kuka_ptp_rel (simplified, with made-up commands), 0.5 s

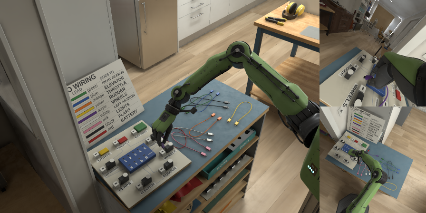R joints -35 115 91 23 98, 528 -416 982, 16 11 -98, 86 47 20, 2, tips 16 35 124, 16 58 126, 7 45 63, -10 43 56. Torso joints 666. Base. Camera 735 423 1941, -18 -73 -66, -96 27 -4

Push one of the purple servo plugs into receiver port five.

PTP_REL {A1 -3.04, A2 5.98, A3 3.89, A4 -20.09, A5 -7.31}
GRIP(0.2)
